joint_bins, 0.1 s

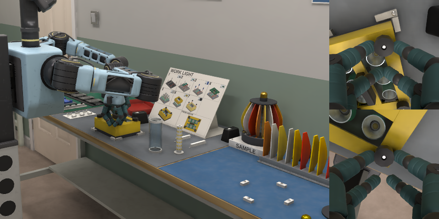R joints 78 25 -86 110 -101 92 -35, 388 -27 75, 0 0 -100, 48 -88 0, 20, tips 19 -18 131, 19 18 131, -19 11 129, -19 -13 129. L joints 100 28 -110 90 -81 75 44, 497 99 74, 0 0 -100, 96 -28 0, 19, tips 19 17 131, 19 -18 131, -19 -6 127, -19 6 127. Torso joints 651. Base. Camera -575 -1484 604, 62 74 -26, 77 -64 2

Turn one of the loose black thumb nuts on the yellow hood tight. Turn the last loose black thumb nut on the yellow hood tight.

126 125 130 126 126 130 167 9 128 130 127 128 126 127 128 126 127 128 130 127 128 130 127 132 127 127 94 8 128 128 128 128 128 128 128 128 128 128 128 128 129 128 128 128
